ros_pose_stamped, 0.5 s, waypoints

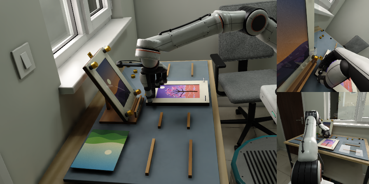R 727 134 54, 0 2 -100, -1 -100 -2, 26, tips 21 43 177, 34 91 178, 9 90 178, -14 57 94, -30 56 84. Base. Camera 631 1179 632, 12 -88 -47, -99 -8 -10
pose: {position: {x: 0.7274, y: 0.1340, z: 0.0537}, orientation: {x: -1.000, y: 0.003, z: -0.002, w: 0.009}}
gripper: {position: 0.0260}
thumb: {thumb_x: 0.0214, thumb_y: 0.0431, thumb_z: 0.1767}
index: {index_x: 0.0335, index_y: 0.0906, index_z: 0.1783}
middle: {middle_x: 0.0091, middle_y: 0.0902, middle_z: 0.1779}
ring: {ring_x: -0.0143, ring_y: 0.0570, ring_z: 0.0938}
little: {little_x: -0.0305, little_y: 0.0561, little_z: 0.0841}
base: {forward: 0.0000, left: 0.0000, turn_left: 0.000}

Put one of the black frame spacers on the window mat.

pose: {position: {x: 0.7244, y: 0.1294, z: 0.0894}, orientation: {x: -1.000, y: -0.019, z: -0.001, w: 0.009}}
gripper: {position: 0.0288}
thumb: {thumb_x: 0.0214, thumb_y: 0.0411, thumb_z: 0.1767}
index: {index_x: 0.0336, index_y: 0.0912, index_z: 0.1775}
middle: {middle_x: 0.0091, middle_y: 0.0922, middle_z: 0.1779}
ring: {ring_x: -0.0144, ring_y: 0.0571, ring_z: 0.0941}
little: {little_x: -0.0296, little_y: 0.0552, little_z: 0.0843}
base: {forward: 0.0001, left: -0.0001, turn_left: 0.000}
